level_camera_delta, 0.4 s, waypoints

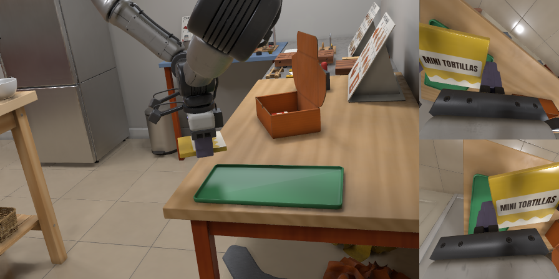R -55 355 882, -1 100 6, -12 -6 99, 0. L -71 354 1009, 1 100 -6, -11 6 99, 0. Base. Camera 469, -4 35 94, 99 12 0

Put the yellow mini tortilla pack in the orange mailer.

R474498525501470501500 L442498511499470500500 B500500500
